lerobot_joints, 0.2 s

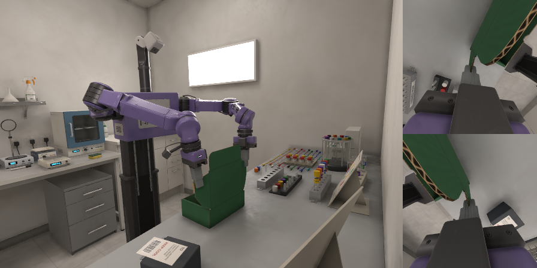R joints 103 24 58 71 -44 -74 -20, 615 -131 983, 6 14 -99, 98 -20 3, 2. L joints 87 38 85 81 -63 -89 -1, 593 166 983, 8 -13 -99, -94 -34 -3, 2. Torso joints 832. Base. Camera 1171 -607 1262, -74 66 -14, 67 74 -4
{"right_j1.pos": 102.9, "right_j2.pos": 23.9, "right_j3.pos": 58.4, "right_j4.pos": 70.6, "right_j5.pos": -44.1, "right_j6.pos": -73.7, "right_j7.pos": -20.1, "right_grip.pos": 2, "left_j1.pos": 87.0, "left_j2.pos": 37.9, "left_j3.pos": 84.9, "left_j4.pos": 81.3, "left_j5.pos": -63.0, "left_j6.pos": -88.8, "left_j7.pos": -0.8, "left_grip.pos": 2, "t1.pos": 831.9, "forward.pos": 0.0, "left.pos": 0.0, "turn_left.pos": 0.0}

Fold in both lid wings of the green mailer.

{"right_j1.pos": 111.5, "right_j2.pos": 25.4, "right_j3.pos": 49.3, "right_j4.pos": 85.9, "right_j5.pos": -53.1, "right_j6.pos": -59.5, "right_j7.pos": 11.7, "right_grip.pos": 0, "left_j1.pos": 90.2, "left_j2.pos": 41.9, "left_j3.pos": 79.9, "left_j4.pos": 94.4, "left_j5.pos": -72.7, "left_j6.pos": -82.0, "left_j7.pos": 32.4, "left_grip.pos": 0, "t1.pos": 831.3, "forward.pos": 0.2, "left.pos": 0.0, "turn_left.pos": 0.0}
